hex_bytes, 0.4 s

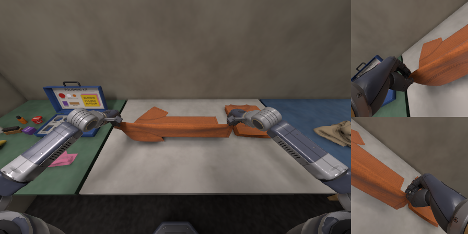R 304 466 455, 0 98 20, -1 -20 98, 0, tips 16 48 121, 22 59 126, 3 54 124, -13 50 122, -28 52 109. L -312 466 452, -1 98 20, 1 20 -98, 1, tips 14 -44 122, 17 -60 125, 2 -58 125, -13 -54 122, -27 -54 109. Base. Head 0 42. Camera 1450, 0 67 74, 100 0 0

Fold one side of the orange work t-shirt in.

7FE6159697CF800800FFF8008008008008008008008008008008008008008008007F99EB96C8217FF802FFF800800800800800800800800800800800800800800800800800800800800
